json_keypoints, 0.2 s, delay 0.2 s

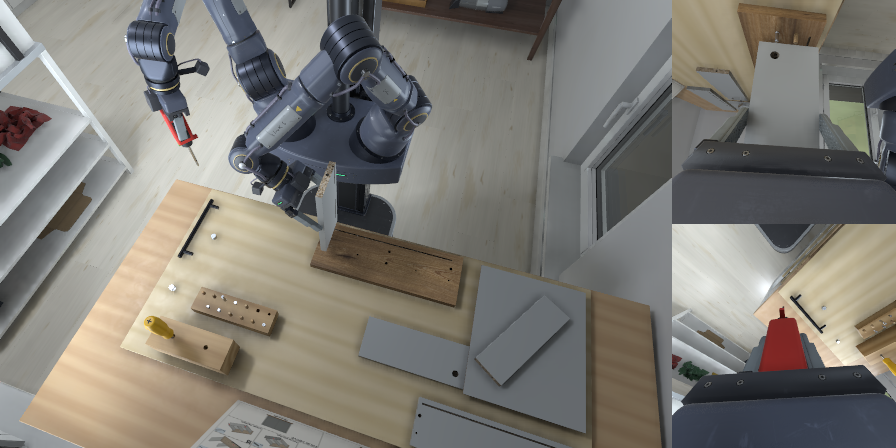R 326 -303 293, 9 -9 -99, 61 79 -1, 42. L 377 82 187, -1 77 -64, -100 -1 0, 100. Base. Camera 856 279 988, -48 -17 -86, -30 95 -2
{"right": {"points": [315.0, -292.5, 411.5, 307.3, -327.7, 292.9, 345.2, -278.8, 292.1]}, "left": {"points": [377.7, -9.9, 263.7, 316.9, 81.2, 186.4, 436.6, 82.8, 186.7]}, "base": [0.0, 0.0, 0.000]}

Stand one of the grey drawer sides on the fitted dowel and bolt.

{"right": {"points": [315.0, -292.3, 412.5, 310.2, -323.7, 293.9, 342.1, -282.7, 293.1]}, "left": {"points": [377.0, -10.2, 257.1, 321.9, 81.5, 179.9, 431.6, 82.0, 180.1]}, "base": [0.0, 0.1, 0.000]}
